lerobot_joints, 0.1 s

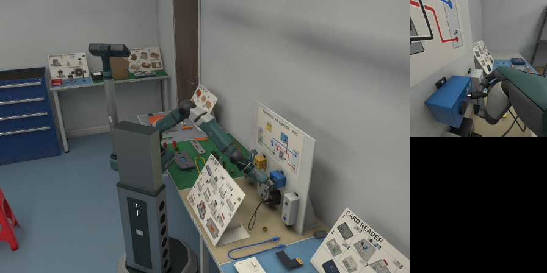R joints 97 42 89 -11 57, 2 -743 1050, 43 -58 -69, -76 -65 7, 0, tips 9 36 105, 19 56 107, 6 45 62. Torso joints 667. Base. Camera -1511 -1055 2063, 82 37 -44, 41 -91 0
{"j1.pos": 97.2, "j2.pos": 41.8, "j3.pos": 89.1, "j4.pos": -10.5, "j5.pos": 56.7, "grip.pos": 0, "thumb_x.pos": 8.7, "thumb_y.pos": 35.7, "thumb_z.pos": 104.9, "index_x.pos": 19.5, "index_y.pos": 55.7, "index_z.pos": 106.8, "middle_x.pos": 6.4, "middle_y.pos": 44.9, "middle_z.pos": 62.0, "t1.pos": 666.9, "forward.pos": 0.0, "left.pos": 0.0, "turn_left.pos": 0.0}

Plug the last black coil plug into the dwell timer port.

{"j1.pos": 97.2, "j2.pos": 41.9, "j3.pos": 89.0, "j4.pos": -10.5, "j5.pos": 56.7, "grip.pos": 0, "thumb_x.pos": 17.6, "thumb_y.pos": 54.7, "thumb_z.pos": 93.6, "index_x.pos": 23.2, "index_y.pos": 35.2, "index_z.pos": 91.0, "middle_x.pos": 6.4, "middle_y.pos": 44.8, "middle_z.pos": 62.1, "t1.pos": 666.9, "forward.pos": 0.0, "left.pos": 0.0, "turn_left.pos": 0.0}
